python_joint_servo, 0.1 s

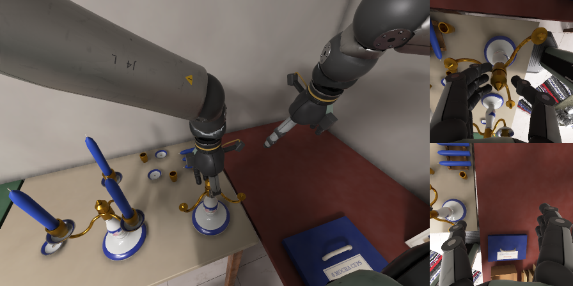R joints 168 62 -139 133 -83 19 -125, 432 -359 310, 33 -10 -94, 6 -99 13, 126, tips 0 -75 145, 23 74 147, 0 74 147, -23 74 147. L joints 140 -15 -126 98 -33 42 -152, 432 -122 192, 0 1 -100, -100 0 0, 40, tips 0 27 145, 23 -25 147, 0 -31 147, -23 -24 146. Torso joints 685. Base. Camera 133 -31 620, 71 -25 -66, -34 -94 0
right.servo_j([2.939, 1.076, -2.420, 2.319, -1.455, 0.333, -2.185])
right.gripper.move(0.126)
right.move_thumb(0.000, -0.075, 0.145)
right.move_index(0.023, 0.074, 0.147)
right.move_middle(0.000, 0.074, 0.147)
right.move_ring(-0.023, 0.074, 0.147)
left.servo_j([2.446, -0.259, -2.204, 1.702, -0.573, 0.725, -2.645])
left.gripper.move(0.040)
left.move_thumb(0.000, 0.027, 0.145)
left.move_index(0.023, -0.025, 0.147)
left.move_middle(0.000, -0.031, 0.147)
left.move_ring(-0.023, -0.024, 0.146)
torso.move(0.685)
base.move(0.000, 0.000, 0.000)

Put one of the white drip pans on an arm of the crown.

left.servo_j([2.473, -0.247, -2.192, 1.697, -0.579, 0.758, -2.650])
left.gripper.move(0.037)
left.move_middle(0.000, -0.028, 0.147)
left.move_ring(-0.023, -0.025, 0.146)
